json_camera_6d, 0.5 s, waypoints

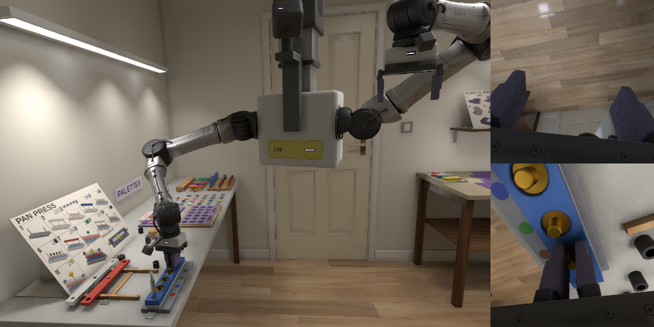R -250 341 943, 5 98 19, -95 -1 30, 11. L 364 -152 613, 5 98 19, -90 -4 44, 94. Base. Camera 1333, -5 -98 -19
{"right": {"position": [-0.250, 0.341, 0.943], "rotation": [-0.296, 0.195, -0.935, -0.954, -0.010, 0.299], "gripper": 0.011}, "left": {"position": [0.364, -0.152, 0.613], "rotation": [-0.442, 0.193, -0.876, -0.896, -0.042, 0.442], "gripper": 0.094}, "base": [0.000, 0.000, 0.000]}

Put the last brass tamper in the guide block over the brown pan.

{"right": {"position": [-0.251, 0.341, 0.943], "rotation": [-0.296, 0.195, -0.935, -0.954, -0.011, 0.300], "gripper": 0.034}, "left": {"position": [0.364, -0.152, 0.613], "rotation": [-0.442, 0.193, -0.876, -0.896, -0.042, 0.442], "gripper": 0.094}, "base": [0.000, 0.000, 0.000]}
